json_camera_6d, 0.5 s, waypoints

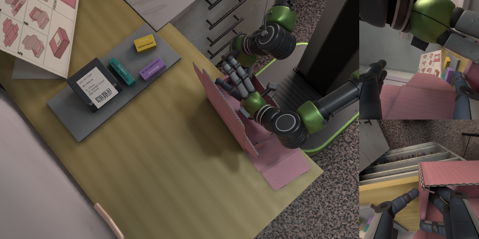R 158 -134 1164, -19 51 84, 58 75 -32, 9, tips 0 -9 142, 12 19 145, -12 16 150. L 123 -126 1041, -66 -75 10, -7 19 98, 126, tips 0 81 143, 12 -74 147, -12 -74 147. Base. Camera 1996, -9 -31 -95
{"right": {"position": [0.158, -0.134, 1.164], "rotation": [0.789, -0.427, 0.442, 0.584, 0.745, -0.322], "gripper": 0.009, "thumb": [0.000, -0.009, 0.142], "index": [0.012, 0.019, 0.145], "middle": [-0.012, 0.016, 0.150]}, "left": {"position": [0.123, -0.126, 1.041], "rotation": [0.751, -0.636, 0.177, -0.066, 0.194, 0.979], "gripper": 0.126, "thumb": [0.000, 0.081, 0.143], "index": [0.012, -0.074, 0.147], "middle": [-0.012, -0.074, 0.147]}, "base": [0.000, 0.000, 0.000]}

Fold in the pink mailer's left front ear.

{"right": {"position": [0.155, -0.143, 1.104], "rotation": [0.862, -0.338, 0.378, 0.483, 0.774, -0.409], "gripper": 0.051, "thumb": [0.000, -0.033, 0.145], "index": [0.012, 0.037, 0.146], "middle": [-0.012, 0.034, 0.146]}, "left": {"position": [0.193, -0.057, 0.991], "rotation": [0.780, -0.608, 0.149, 0.036, 0.280, 0.959], "gripper": 0.126, "thumb": [0.000, 0.078, 0.144], "index": [0.012, -0.074, 0.147], "middle": [-0.012, -0.074, 0.147]}, "base": [0.000, 0.000, 0.000]}
